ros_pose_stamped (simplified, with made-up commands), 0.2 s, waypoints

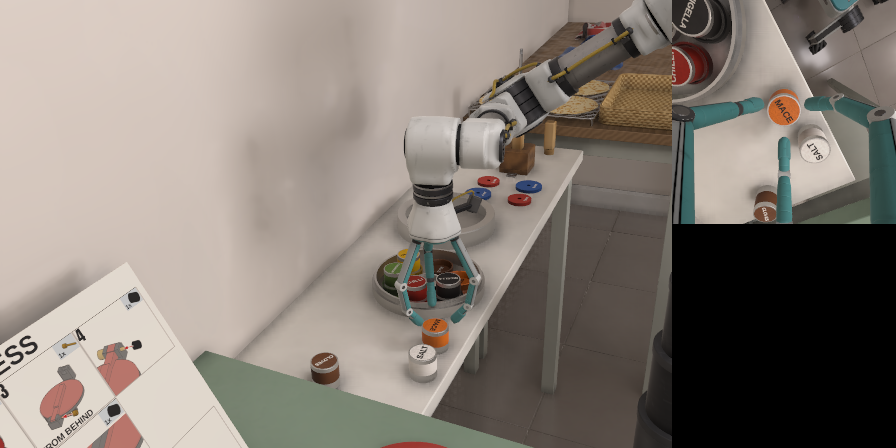R 415 136 70, 0 0 -100, -37 93 0, 52, tips 0 -32 199, 28 17 199, -28 16 199. Camera 190 1090 724, 34 -83 -44, -94 -34 -8
pose: {position: {x: 0.4150, y: 0.1361, z: 0.0703}, orientation: {x: -0.190, y: 0.982, z: -0.001, w: 0.000}}
gripper: {position: 0.0520}
thumb: {thumb_x: 0.0000, thumb_y: -0.0323, thumb_z: 0.1989}
index: {index_x: 0.0281, index_y: 0.0166, index_z: 0.1992}
middle: {middle_x: -0.0278, middle_y: 0.0163, middle_z: 0.1992}

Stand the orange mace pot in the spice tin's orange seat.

pose: {position: {x: 0.4153, y: 0.1360, z: 0.0484}, orientation: {x: -0.185, y: 0.983, z: 0.002, w: 0.002}}
gripper: {position: 0.0522}
thumb: {thumb_x: 0.0000, thumb_y: -0.0324, thumb_z: 0.1988}
index: {index_x: 0.0283, index_y: 0.0166, index_z: 0.1992}
middle: {middle_x: -0.0280, middle_y: 0.0163, middle_z: 0.1992}
